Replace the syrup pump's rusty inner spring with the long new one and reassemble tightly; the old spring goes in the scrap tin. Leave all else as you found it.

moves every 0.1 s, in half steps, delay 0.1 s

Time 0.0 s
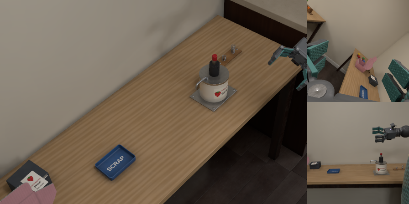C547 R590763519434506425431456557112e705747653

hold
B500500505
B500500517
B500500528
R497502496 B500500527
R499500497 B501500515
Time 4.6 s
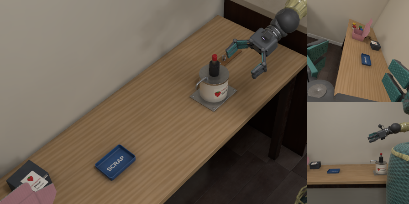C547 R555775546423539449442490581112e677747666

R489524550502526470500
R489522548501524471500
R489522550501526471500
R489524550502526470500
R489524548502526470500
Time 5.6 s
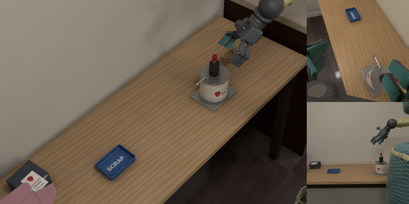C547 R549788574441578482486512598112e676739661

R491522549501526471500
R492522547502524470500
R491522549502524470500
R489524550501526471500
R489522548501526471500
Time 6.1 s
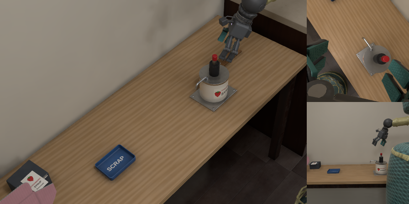C547 R547794588461592494513512598112e670736657

R491522549501526471500
R491522549501524471500
R491524549499524470500
R489524548499524470500
R491522545501524471500
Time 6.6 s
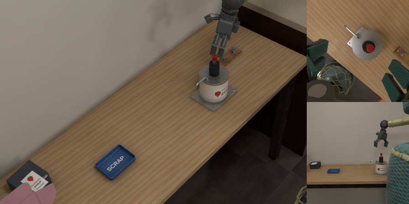C547 R545801602487599499538506592112e660735653

R495514533502518479500
R497508521502510487500
R498504513501506494500
R498504508503506495500
hold
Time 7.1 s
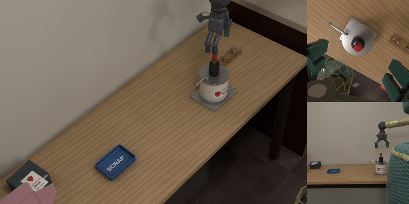C547 R544803608500600500548500588112e655734651

R500500500500500500500
hold
hold
R493544496500500500477
R489588495500500500460e473532514
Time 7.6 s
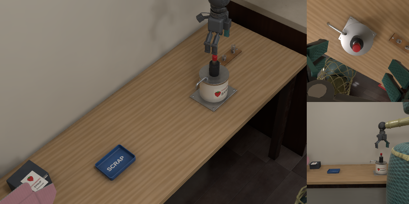C547 R543806608499600500548500588112e654735651

R492606498501500498460
R496594500500500500460
R499574497
R501560498
R501536498
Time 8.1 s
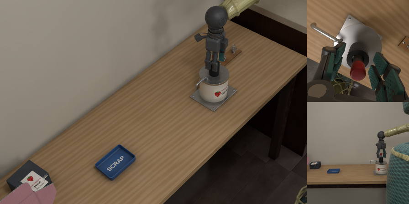C547 R542830607500600500548500588059e648743654

hold
hold
R500498500500500500471
hold
R500500500
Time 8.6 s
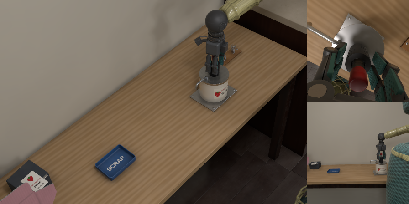C547 R542832607500600500548500588041e648744655

hold
hold
hold
R500498500500480500500
R500498500500456500500
R501498498500428500500
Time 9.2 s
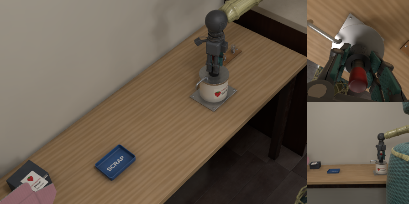C547 R542832607500600500534500594041e648745656

R501498498500406500500
R501498498500394500500
R501498498500394500500
R501498498500394500500
R502498496498394499500
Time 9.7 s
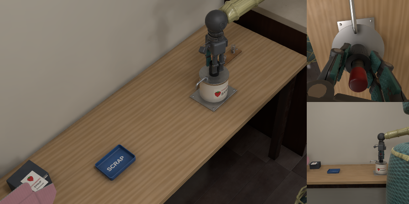C547 R542832608500600500444500583041e647754661

R502498496498394499500
R502498496498392499500
R502498496498392499500
R503498495498394499500
R503498495498392499500
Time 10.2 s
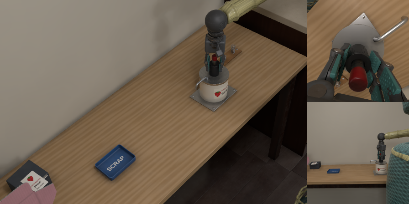C547 R541832608500600501400500497041e646762665

R503498495498394499500
R503498495498394499500
R503498495498392499500e496534513
R504498496498392499500
R504498496498394499500
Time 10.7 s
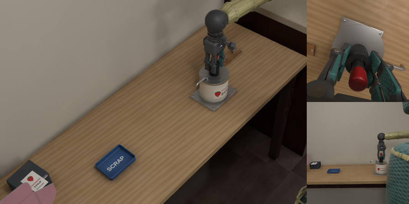C547 R541832608499600500449500414041e645770668

R504498496499396497500
R504498496499402497500
R504498496498438499500
R506498496500476500500
hold
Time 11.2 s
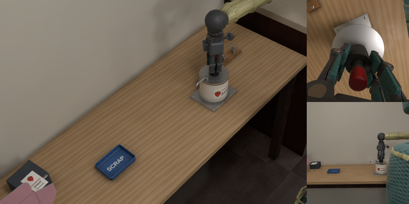C547 R541831608499600500514500401041e645774669

R505498498499500497500
hold
hold
R501498498500500500500
hold
hold
hold
R501500498500500500500
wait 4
R500500500500500500511
hold
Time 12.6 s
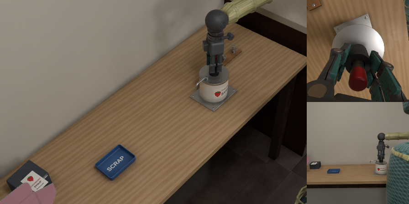C547 R541831608499600500515500401042e645774669

hold
R501498498
R501498498501522498500
R502498496499560497500
R502498496498586499500
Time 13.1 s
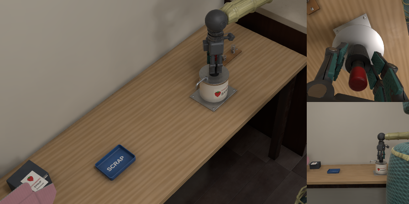C547 R541831607500600500494500400052e644772669

R503498499500596500500
R500498500500602500500
R500500500501604498500
R500500500501604498500e502480492
R501500498500608500500
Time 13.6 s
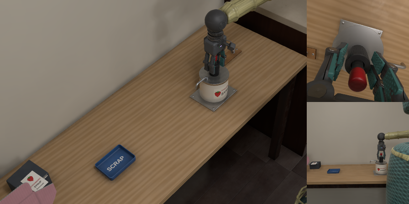C547 R542831607500600500416500446052e645766667

R501498498500608500500
R500498500500606500500
R498498499502606501500
R500500500500606500500
R501498498500606500500e502474487
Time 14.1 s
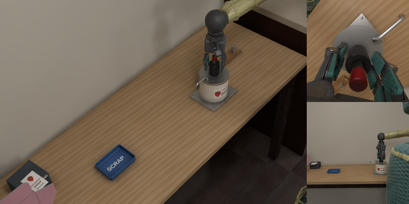C547 R542831607500600500409500542052e647758663

R500500500501606498500
R498498499500606500500
R501500498500606500500
R503498499500608500500
R500500500502606501500
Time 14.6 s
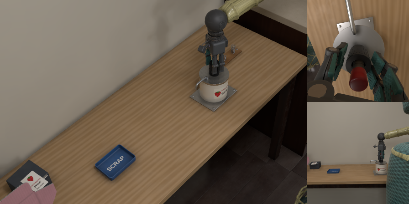C547 R542831607500600500487500599052e647749659

R498500499502606501500
R501498498501606498500
R500498500500606500500
R500498500500606500500e501464471
R500498500500606500500
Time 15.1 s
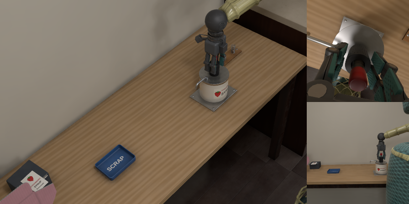C547 R542831607500600500577500564052e648739651

R500500500500606500500
R501498498500606500500
R501498498501606498500
R500498500501608498500
R498500499502608501500
